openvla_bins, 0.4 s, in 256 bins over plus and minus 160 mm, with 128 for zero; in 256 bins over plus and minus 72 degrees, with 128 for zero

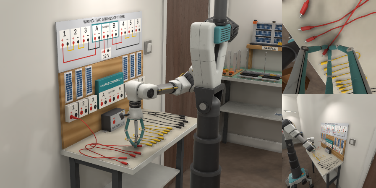R -30 256 2067, -1 96 28, -13 -28 95, 4, tips 0 -11 199, 4 4 198, -7 6 198. Base. Camera 1631, 0 -96 -27

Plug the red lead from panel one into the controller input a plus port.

129 94 125 128 121 125 0 128 128 128 128 128 128 128 128 128 128 128 128
